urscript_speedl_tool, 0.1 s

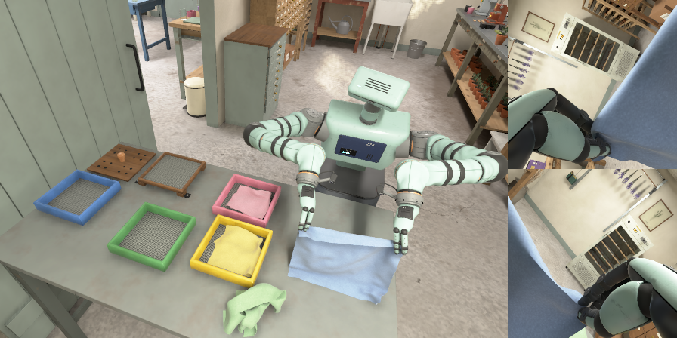R 167 640 539, -11 93 -34, -17 -36 -92, 0, tips 13 36 102, 18 46 105, 4 46 104. L 403 624 458, 11 90 -41, 50 31 81, 0, tips 13 -32 106, 18 -43 106, 3 -39 106. Base. Camera 858, 3 63 77, 100 -4 0

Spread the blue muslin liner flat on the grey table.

speedl(in_tool([0.014, -0.084, 0.037, 0.06, 0.02, 0.01]), a=5) # right
rq_move(255) # right
set_thumb([0.000, 0.000, 0.000]) # right
set_index([0.000, 0.000, 0.000]) # right
set_middle([0.000, 0.000, 0.000]) # right
speedl(in_tool([0.025, 0.082, 0.035, -0.03, 0.01, 0.01]), a=5) # left
rq_move(254) # left
set_thumb([0.000, 0.000, 0.000]) # left
set_index([0.000, 0.000, 0.000]) # left
set_middle([0.000, 0.000, 0.000]) # left
set_base([0.000, 0.000, 0.00])
